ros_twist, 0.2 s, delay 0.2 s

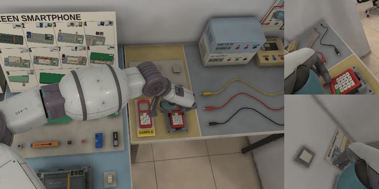R 634 -364 423, 91 25 -34, 16 -95 -27, 119, tips 21 -14 152, 30 130 154, 6 130 155. L 575 -94 29, -1 -2 -100, 14 99 -2, 16, tips 24 -32 133, 26 -81 135, 9 -54 92. Camera 296 160 861, 40 -15 -90, -23 -97 6

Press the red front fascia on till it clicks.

right_twist: {linear: {x: 0.000, y: 0.000, z: 0.000}, angular: {x: 0.00, y: 0.00, z: 0.00}}
right_gripper: {position: 0.119}
right_thumb: {thumb_x: 0.000, thumb_y: 0.000, thumb_z: 0.000}
right_index: {index_x: 0.000, index_y: 0.000, index_z: 0.000}
right_middle: {middle_x: 0.000, middle_y: 0.000, middle_z: 0.000}
left_twist: {linear: {x: -0.001, y: -0.002, z: -0.035}, angular: {x: 0.00, y: 0.00, z: 0.00}}
left_gripper: {position: 0.013}
left_thumb: {thumb_x: 0.004, thumb_y: 0.011, thumb_z: -0.001}
left_index: {index_x: 0.000, index_y: 0.000, index_z: 0.000}
left_middle: {middle_x: 0.000, middle_y: 0.000, middle_z: 0.000}
